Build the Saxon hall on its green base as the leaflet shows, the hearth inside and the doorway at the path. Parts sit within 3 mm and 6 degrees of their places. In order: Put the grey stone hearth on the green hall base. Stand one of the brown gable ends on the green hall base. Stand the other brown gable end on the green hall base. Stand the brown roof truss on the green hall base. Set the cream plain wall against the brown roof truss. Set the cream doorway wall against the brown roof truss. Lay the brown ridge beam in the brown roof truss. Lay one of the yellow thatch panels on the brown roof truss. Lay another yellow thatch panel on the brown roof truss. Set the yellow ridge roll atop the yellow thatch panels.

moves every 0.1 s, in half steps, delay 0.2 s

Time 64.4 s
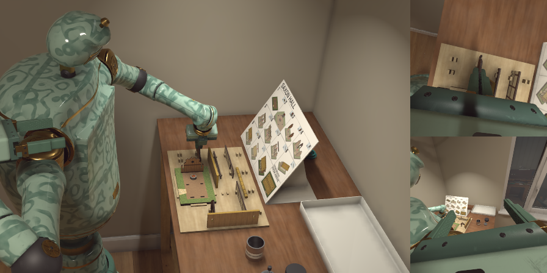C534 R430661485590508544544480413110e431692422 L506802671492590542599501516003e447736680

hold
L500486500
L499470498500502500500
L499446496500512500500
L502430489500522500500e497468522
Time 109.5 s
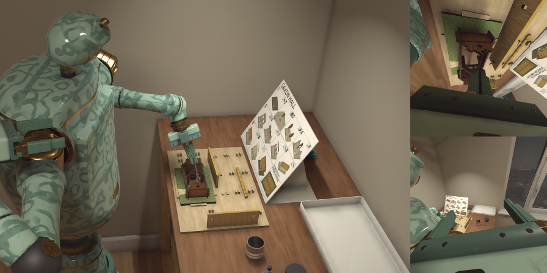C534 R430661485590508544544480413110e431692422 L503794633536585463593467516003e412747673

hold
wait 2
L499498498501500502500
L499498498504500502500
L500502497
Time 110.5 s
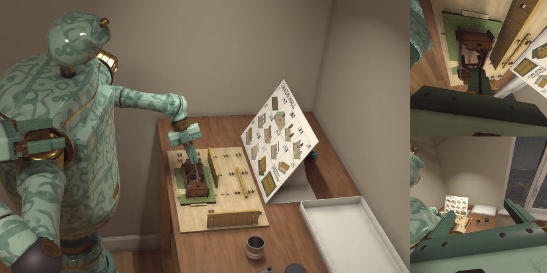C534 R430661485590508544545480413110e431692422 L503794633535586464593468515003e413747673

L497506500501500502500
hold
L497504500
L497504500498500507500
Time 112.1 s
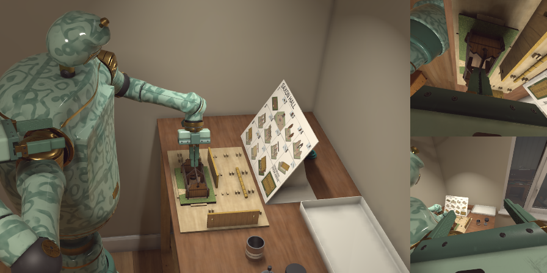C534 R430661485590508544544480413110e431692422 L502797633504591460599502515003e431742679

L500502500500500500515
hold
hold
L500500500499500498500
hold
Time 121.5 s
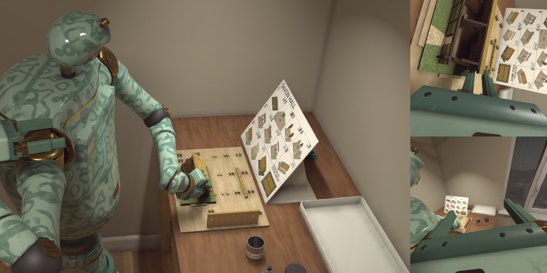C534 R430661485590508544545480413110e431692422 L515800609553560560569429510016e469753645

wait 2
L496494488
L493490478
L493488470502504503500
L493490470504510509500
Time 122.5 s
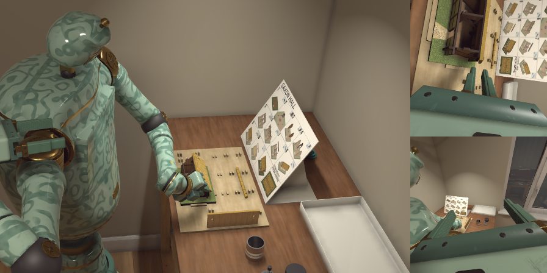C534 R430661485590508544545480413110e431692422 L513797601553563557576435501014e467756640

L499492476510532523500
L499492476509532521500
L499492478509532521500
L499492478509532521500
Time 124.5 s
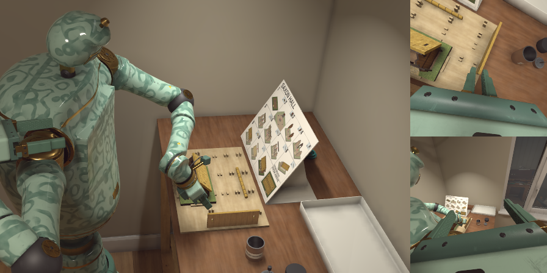C534 R430661485590508544544480413110e431692422 L516793578551585516534497406014e489734641

L500516497502518503500
L499510498501512502500
hold
hold
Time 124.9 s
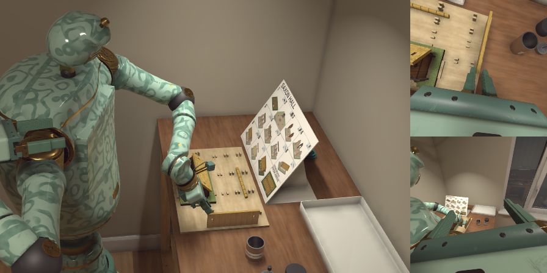C534 R430661485590508544545480413110e431692422 L517796577550586510518501402014e489733642

hold
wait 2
L498508501500500500506
L498520501
L498534501
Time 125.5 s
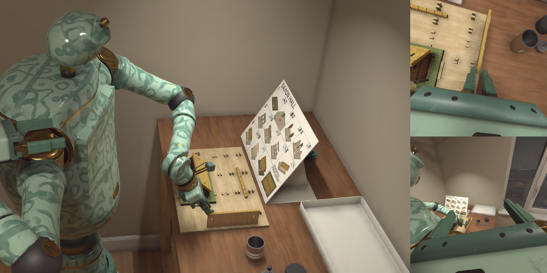C534 R430661485590508544545480413110e431692422 L516796577550586510516502401016e489733642

L498544501
L500544500
L500536500
L498526501
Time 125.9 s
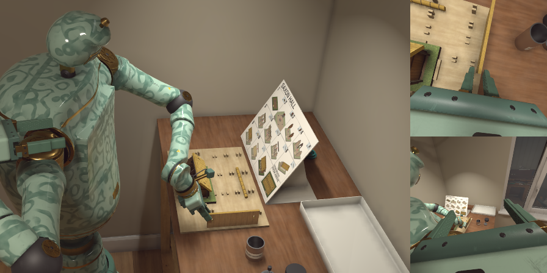C534 R430661485590508544545480413110e431692422 L516803577550586510516502401020e488736641

L498518501
hold
hold
hold
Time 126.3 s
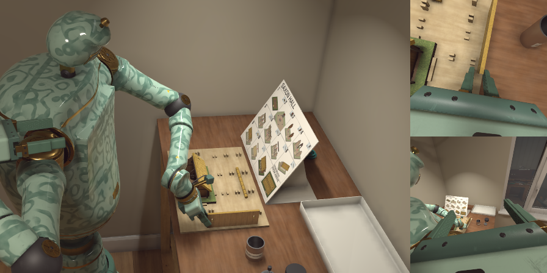C534 R430661485590508544544480413110e431692422 L516809577550586510516502401020e486738640

L500500500500500500480
hold
hold
hold
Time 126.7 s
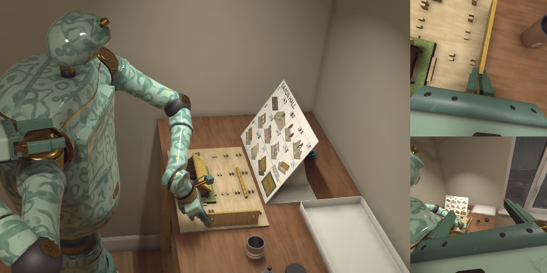C534 R430661485590508544544480413110e431692422 L516809577550586510516502401006e486738640

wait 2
L500486500
L498468501500498500500
L497446502503494500500
L495434506506490501500
L490434510510480503500
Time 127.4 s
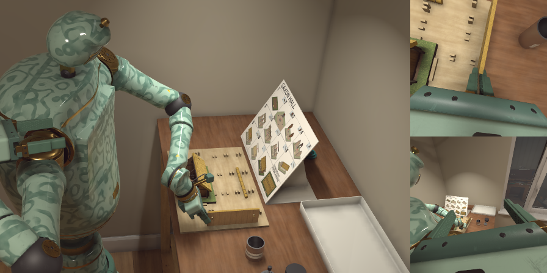C534 R430661485590508544545480413110e431692422 L516806577550586510517502401006e487737641

L485442517516470505500e519484473
L482448519519466505500e524480462
L480454520518464507500e527472462
L477460523519464508500e537454462
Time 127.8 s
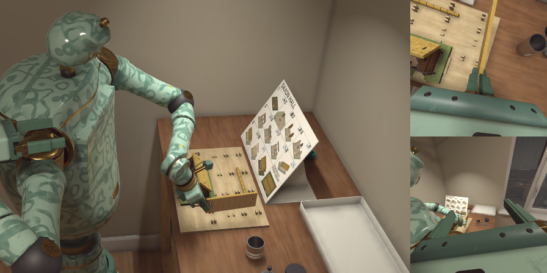C534 R430661485590508544545480413110e431692422 L514794579546586521529508405006e489734639

L474464525517464509500e545428460
L471468527517464509500e542422463
L469472529517462512500
L466478528515462513500
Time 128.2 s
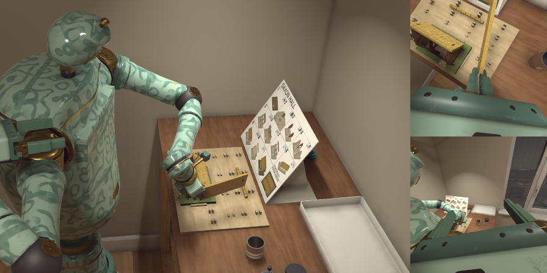C534 R430661485590508544544480413110e431692422 L509785583534584541551520416006e496725631

L466482531515462513500
L464490532512464513500
L467494533512464513500
L470500533511464514500
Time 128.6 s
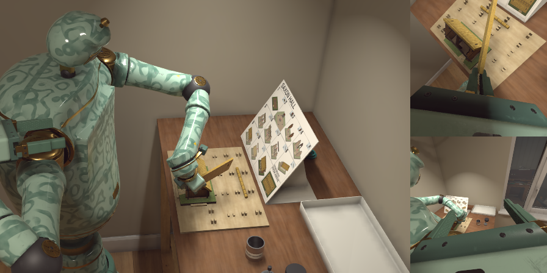C534 R430661485590508544544480413110e431692422 L503780589515581557569533435006e501713627

L471506532511464517500
L474514532508464517500
L479518531508464517500
L485522529508464517500e491522522
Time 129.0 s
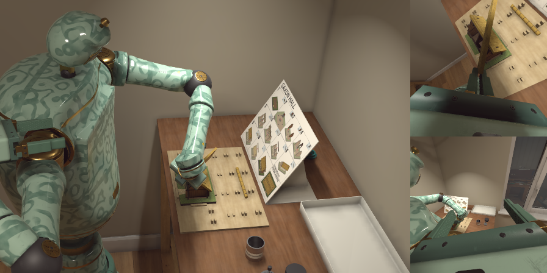C534 R430661485590508544544480413110e431692422 L496780596491577563579544457006e502709628

L491526524505466516500
L497532522504466515500
L502534519502466516500
L509534516502466516500
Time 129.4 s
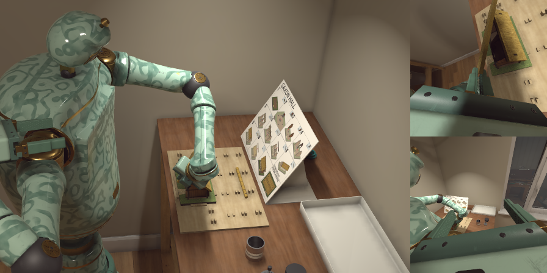C534 R430661485590508544545480413110e431692422 L493785602465571561581556481006e500713632

L514536512502466516500
L519534508500470513500
L519530505498476511500
L515520503498484507500
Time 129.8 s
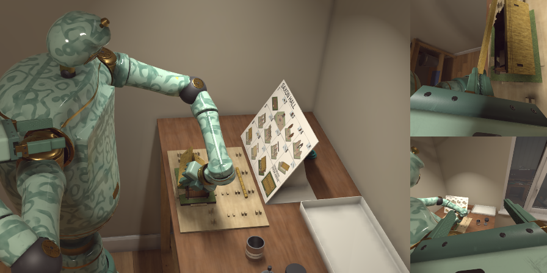C534 R430661485590508544544480413110e431692422 L494791605445565552577564499006e498719633

L511514502500490503500
L506506501500496500500
hold
L500500500500500500500
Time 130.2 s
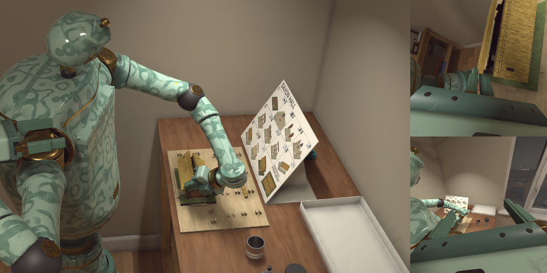C534 R430661485590508544544480413110e431692422 L498797606433561541570570511006e497724631

hold
hold
hold
hold
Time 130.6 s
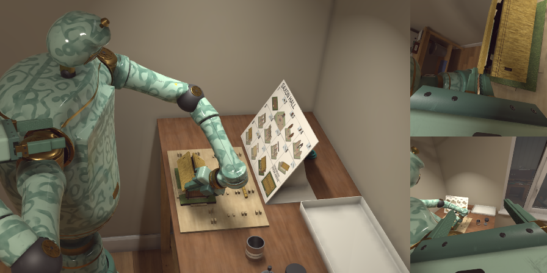C534 R430661485590508544545480413110e431692422 L498798606432561541570570512006e497724631

hold
L503500500501500502500
L506500501
hold
L501502502
L503504500
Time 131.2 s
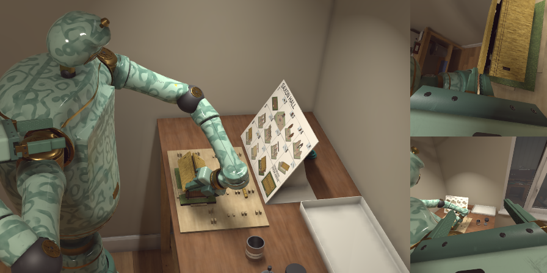C534 R430661485590508544545480413110e431692422 L499798606432560541570571512006e497724629

L506506501
L507508500
L506508501
hold
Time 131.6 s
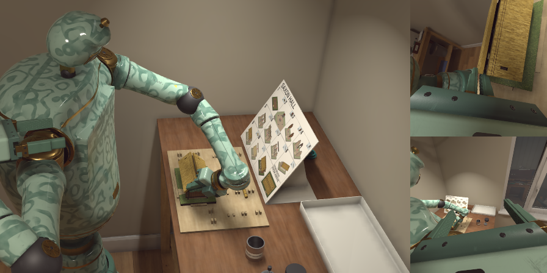C534 R430661485590508544545480413110e431692422 L500799607432560541570571512006e497725629

L501500502
hold
hold
L501500502500500500510
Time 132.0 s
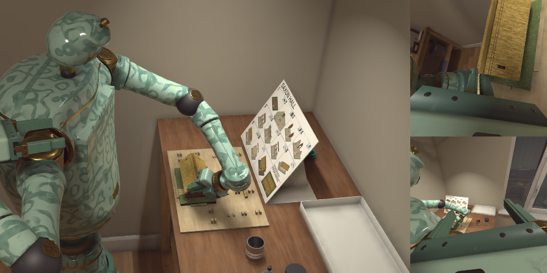C534 R430661485590508544544480413110e431692422 L500799607432560541570571512006e497726627

L501500502500500500508
hold
hold
hold
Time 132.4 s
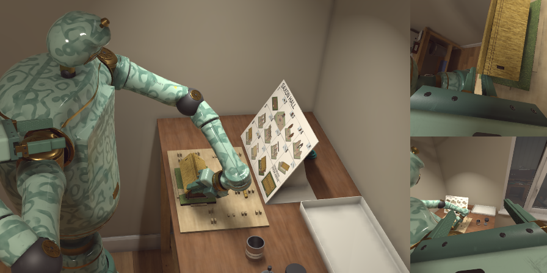C534 R430661485590508544545480413110e431692422 L500800607432560541570571512014e497726627

hold
L504494489
L514490479
L528484471501500494500
L542480473503500488500
L562482498504500479500
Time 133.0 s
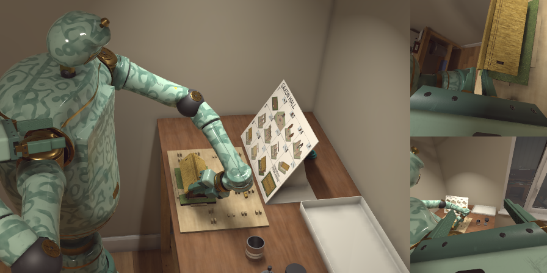C534 R430661485590508544544480413110e431692422 L503798604432561541570570512014e497725625

L576486527504502472500
L578494549503502465500
L574498557504500462500
L569502561502500463500
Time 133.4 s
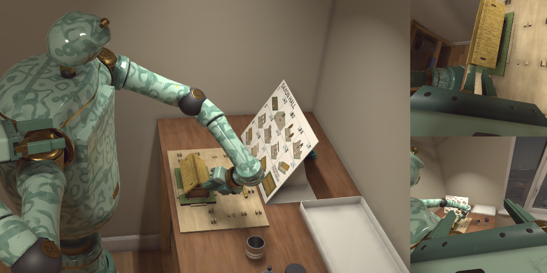C534 R430661485590508544544480413110e431692422 L516795605443570543580558514014e499722621

L564506562502500463500
L563510563501500462500
L562514566500498460500
L561520567499498463500
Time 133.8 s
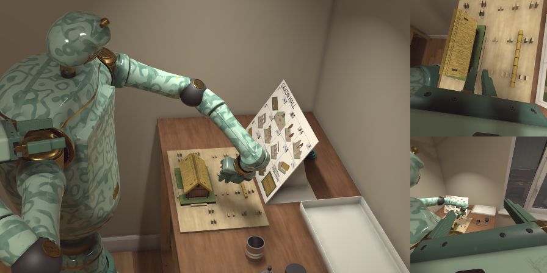C534 R430661485590508544545480413110e431692422 L528795616460580545591538515014e499719631

L558526569498498464500
L549534558497500470500
L537538545499500476500
L521534524499500483500
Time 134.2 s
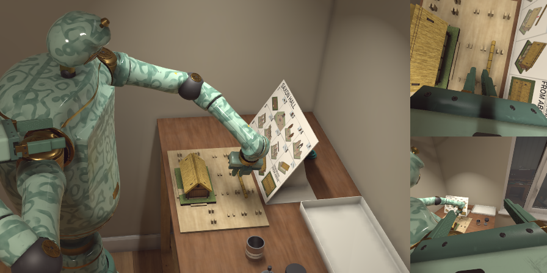C534 R430661485590508544545480413110e431692422 L542800632483588544598510517014e497719641

L508526511
L502514503499500496500
hold
hold
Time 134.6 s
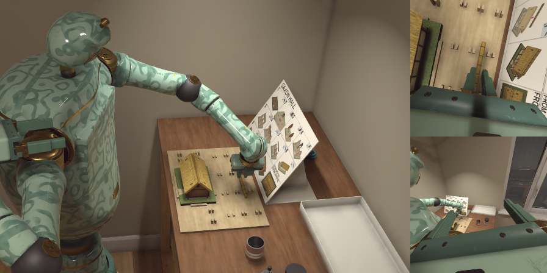C534 R430661485590508544545480413110e431692422 L546806636492590544599501517014e495722642

hold
hold
L497512500500500500511
L497524500
L497528500
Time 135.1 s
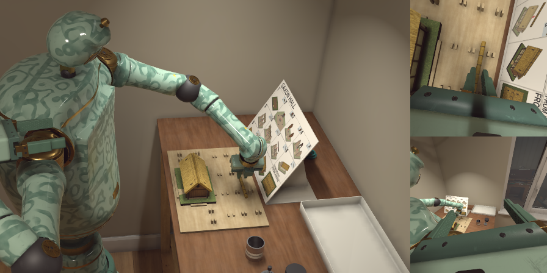C534 R430661485590508544544480413110e431692422 L546807636493590544599500517014e495722643

L498522501499502498500
L498514501
L500504500500500500500
hold
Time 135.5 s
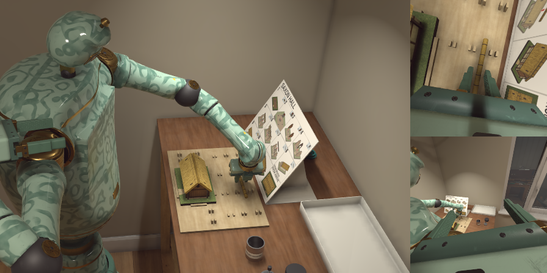C534 R430661485590508544545480413110e431692422 L546812636493590543599500516025e494725640

hold
L500500503500500500475
hold
hold
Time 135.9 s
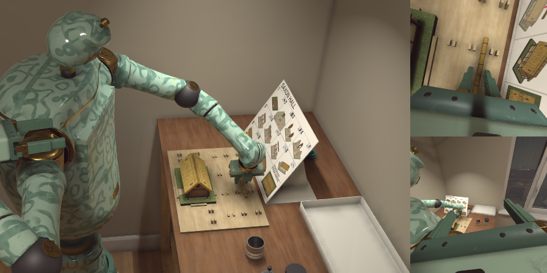C534 R430661485590508544544480413110e431692422 L546812636493590543599500516025e494726640

hold
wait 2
L499484498
L496466498
L488440497
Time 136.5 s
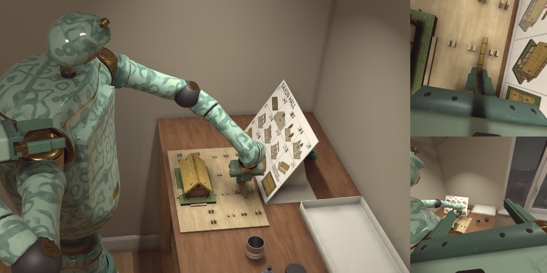C534 R430661485590508544545480413110e431692422 L546813637493590543599500516011e494726640

L472422496
L450416493
L427424490e484444568
L409440489
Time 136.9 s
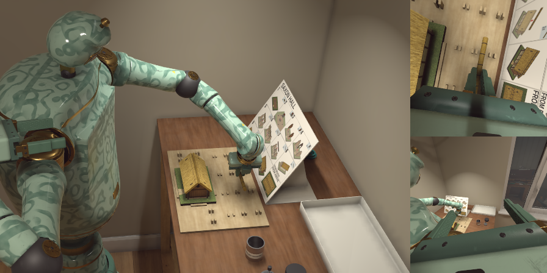C534 R431661485590508544545480413110e431692422 L543802636494590543599499516011e494719649

L400454488
L393472486
L395484487
L404498490
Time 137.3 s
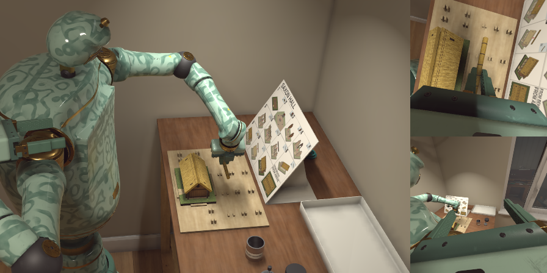C534 R430661485590508544545480413110e431692422 L526789633494590543599499516011e489709662

L423506491
L450512493
L472514496
L488510497
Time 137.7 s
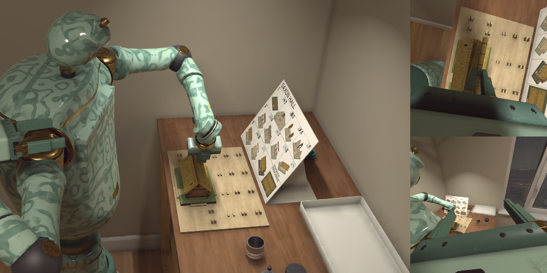C534 R430661485590508544545480413110e431692422 L507787631494590543599499516011e485708668

hold
hold
hold
hold
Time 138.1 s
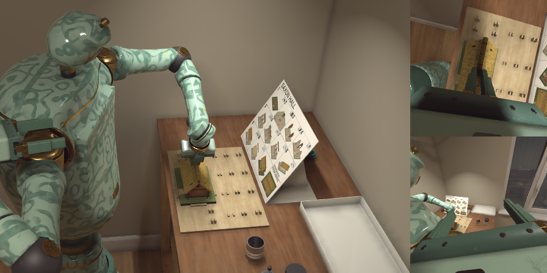C534 R430661485590508544545480413110e431692422 L503789630493590543599500516011e485709668

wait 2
L500500500
L502502499
L502506499
L500506500
L500506500
L500506500
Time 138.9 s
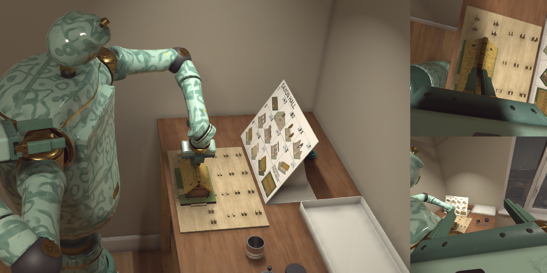C534 R430661485590508544545480413110e431692422 L504790630493590543599500516011e485709667

L500506500
hold
L500500500
hold
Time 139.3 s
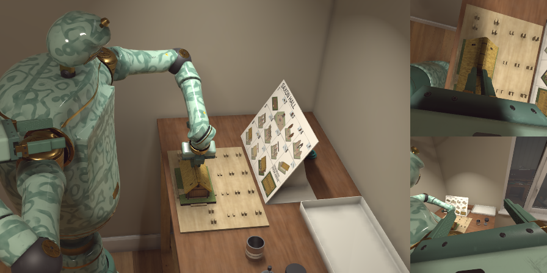C534 R430661485590508544544480413110e431692422 L504791630493590543599500516011e485710667

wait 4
L498500501500500500510
L498500501500500500508
hold
hold
hold
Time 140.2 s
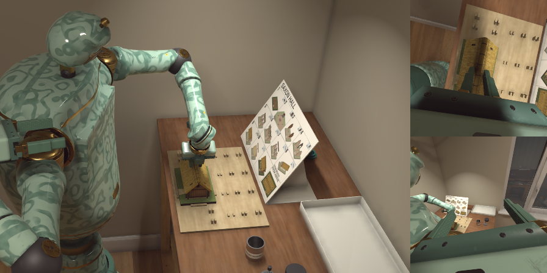C534 R430661485590508544545480413110e431692422 L504791630493590543599500516018e485710667

hold
L500488500
L500476497
L506458488
L513444478
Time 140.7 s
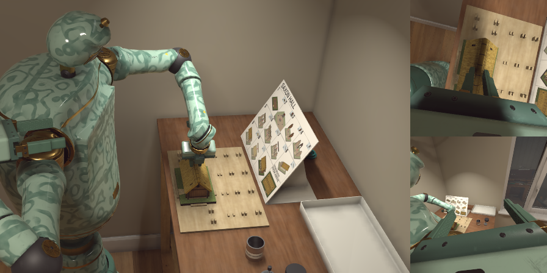C534 R430661485590508544545480413110e431692422 L504790630493590543599500516019e485710667

L523440465
L530448454
L536458445
L538466441
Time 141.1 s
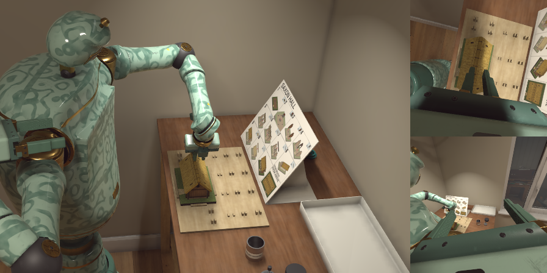C534 R430661485590508544544480413110e431692422 L507779624493590543599500516019e488704665

L534474446
L528482454
L520488470
L514492482
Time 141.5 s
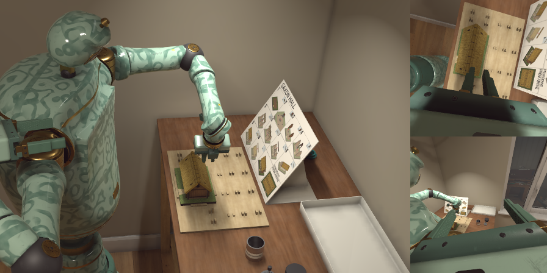C534 R430661485590508544544480413110e431692422 L514773614493590543599500516019e495699655

L506496491
hold
hold
hold
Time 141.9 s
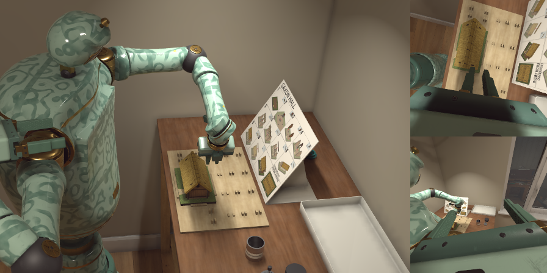C534 R430661485590508544544480413110e431692422 L517771609493590543599500516019e498698650

hold
hold
hold
hold
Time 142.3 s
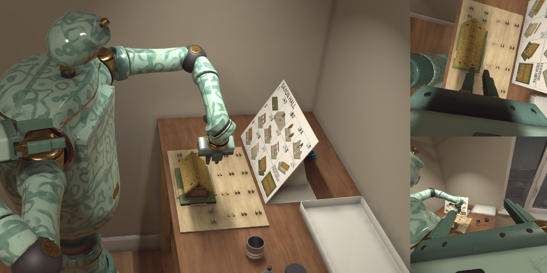C534 R430661485590508544545480413110e431692422 L517771609493590543599500516019e498698650

hold
hold
hold
hold
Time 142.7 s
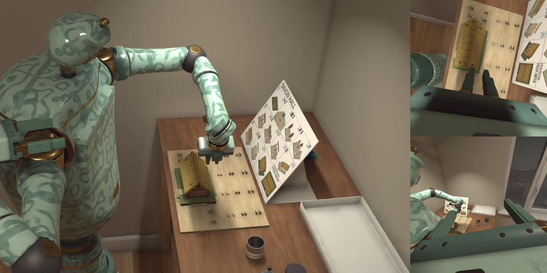C534 R430661485590508544545480413110e431692422 L517771609493590543599500516019e498698650

done
